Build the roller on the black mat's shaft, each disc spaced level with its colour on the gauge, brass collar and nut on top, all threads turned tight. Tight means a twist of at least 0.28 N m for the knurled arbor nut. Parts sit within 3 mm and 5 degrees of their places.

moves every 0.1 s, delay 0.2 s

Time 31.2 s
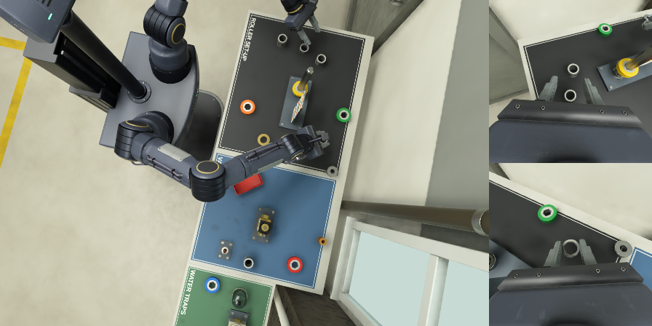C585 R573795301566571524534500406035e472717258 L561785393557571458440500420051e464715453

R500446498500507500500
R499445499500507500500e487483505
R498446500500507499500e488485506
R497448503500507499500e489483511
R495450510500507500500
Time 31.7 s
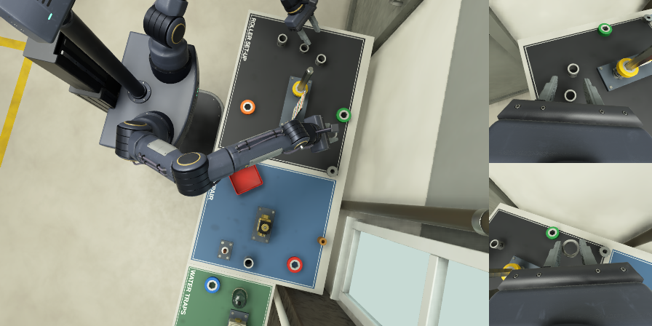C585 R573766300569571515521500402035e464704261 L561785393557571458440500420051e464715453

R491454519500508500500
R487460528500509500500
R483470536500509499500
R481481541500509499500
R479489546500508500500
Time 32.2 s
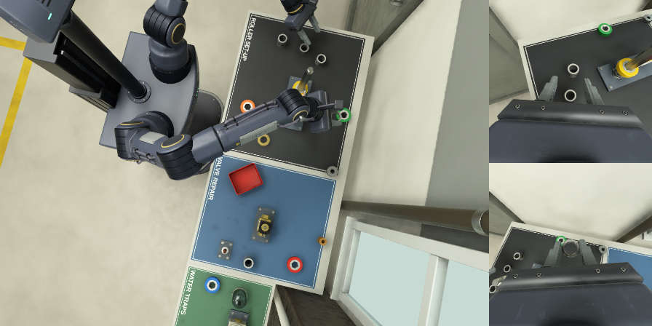C585 R568742311570571505506500400035e457694271 L561785393557571458440500420051e464715453

R479496546500507500500
R478502547500506500500
R479505545500506500500
R482509539500504500500
R487511529500502500500e504504518
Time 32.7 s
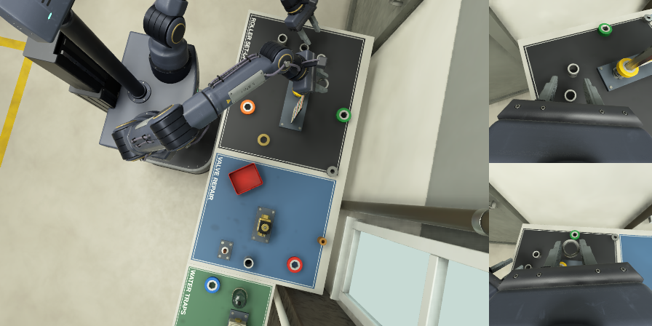C585 R557739336570571495492500400035e455689288 L561785393557571458440500420051e464715453

R490511519501501500500
R494507511
R496504506
R497502503500500500500
hold
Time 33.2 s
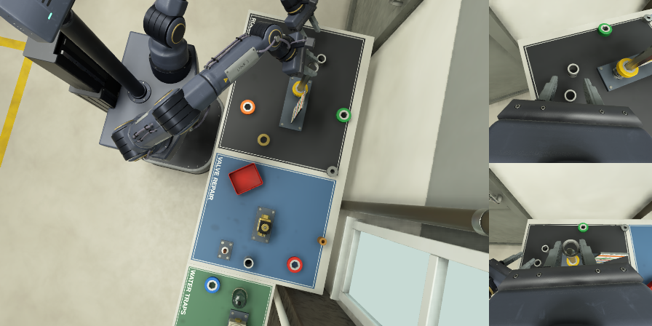C585 R552744348570571492489501401035e455690298 L561785393557571458440500420051e464715453

hold
hold
R499505499
R499511499
R499515499499500500500
R499517499
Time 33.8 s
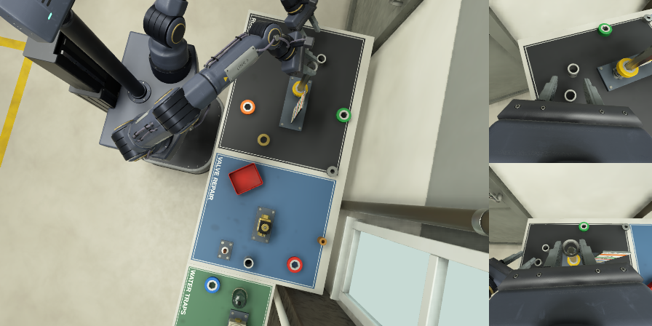C585 R552745349570571492489501401035e456690299 L561785393557571458440500420051e464715453

R498520500
R498524500
R499532499
R499540499
R499544500
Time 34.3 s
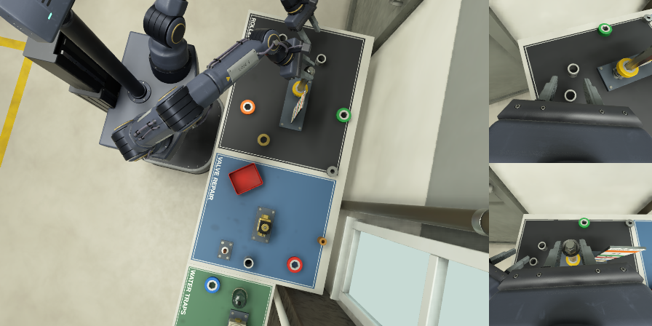C585 R552756349570571492489500401035e457692300 L561785393557571458440500420051e464715453

R498545500e513513510
R498545499
R498542499
R499536499
R499528499
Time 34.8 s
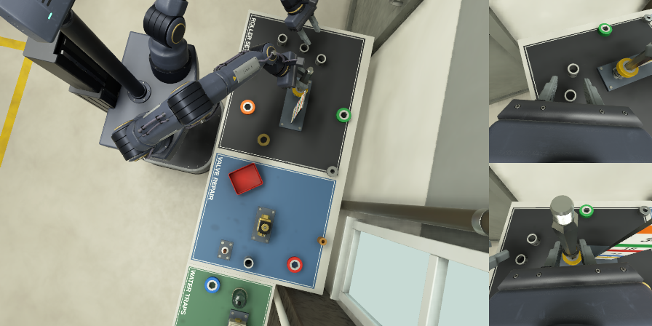C585 R552780349570571492488500401035e463698306 L561785393557571458440500420051e464715453

R499517499
R498511499
R498505500
R499502500500500500516
hold
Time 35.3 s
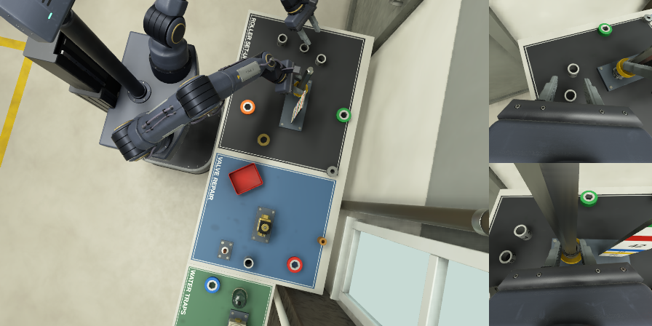C585 R552794349570571492488500401035e467703311 L561785393557571458440500420051e464714453

hold
hold
hold
hold
hold
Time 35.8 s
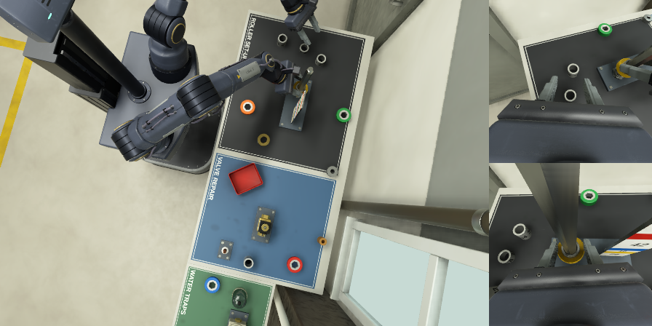C585 R552795349570571491488500401050e467703312 L561785393557571458440500420051e464715453

hold
R491499500
R481497501501500500500
R468494500501501500500
R461491495500502500528
R464491479500506500500
R473492463500509500500
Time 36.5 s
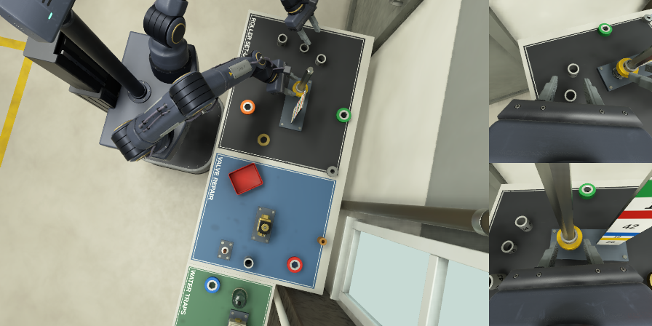C585 R542793349570571492488501401051e463699312 L561785393557571458440500420051e464715453

R478492452500512500500
R479491446500513500500
R479491445500514500500
R479492444500514500500
R479492446500513500500
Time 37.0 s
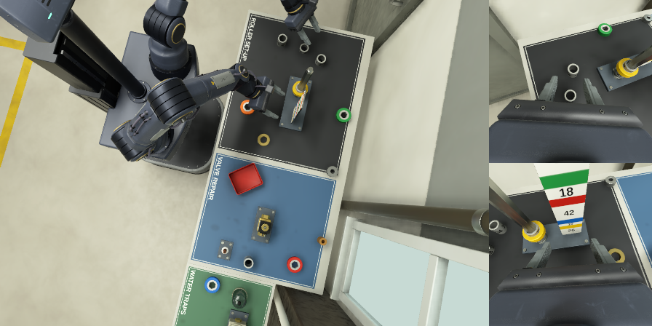C585 R528789326567571478469501405079e453689304 L561785393557571458440500420051e464715453

R479491446499513500500
R478491445499514500500
R478492445500514500500
R479493445500514500500
R478493445500514500500
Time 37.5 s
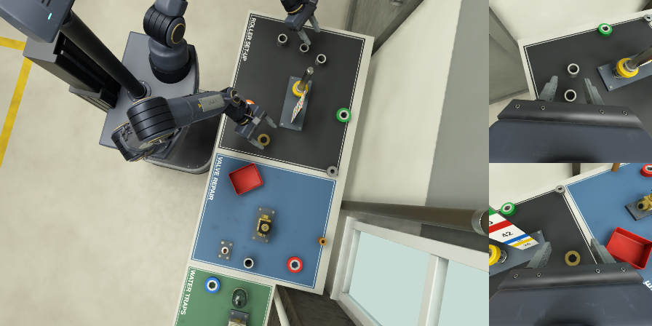C585 R517785297560571462446501416079e443683291 L561785393557571458440500420051e464715453

R478494445500514500500
R478496446500513500500
R478498445500513500500
R478500446500514500500
R477501446499514500500
